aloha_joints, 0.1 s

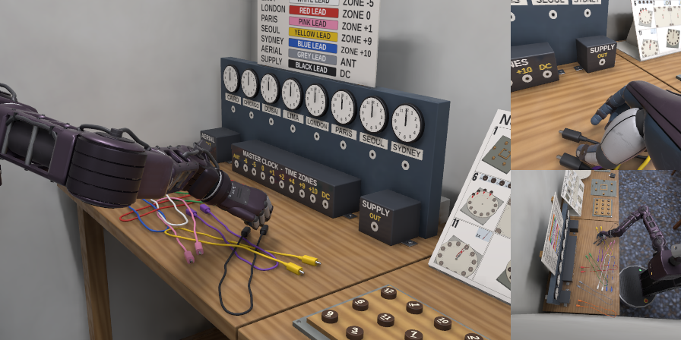R joints 65 85 -85 123 24 -52 132, 486 -338 49, 50 37 -78, 60 -80 0, 17, tips 13 19 105, 13 60 105, 5 37 62, -8 34 56, -18 33 50. Torso joints 565. Base. Camera -226 -1155 492, 63 72 -31, 75 -66 0
[1.137, 1.486, -1.483, 2.145, 0.424, -0.903, 2.300, 0.21, 0.013, 0.019, 0.105, 0.013, 0.060, 0.105, 0.005, 0.037, 0.062, -0.008, 0.034, 0.056, -0.018, 0.033, 0.050, 0.565, 0.000, 0.000, 0.000]

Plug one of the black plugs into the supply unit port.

[1.146, 1.474, -1.493, 2.129, 0.425, -0.895, 2.296, 0.15, 0.013, 0.024, 0.104, 0.013, 0.056, 0.105, 0.005, 0.037, 0.062, -0.008, 0.034, 0.056, -0.018, 0.032, 0.050, 0.565, 0.000, 0.000, 0.000]
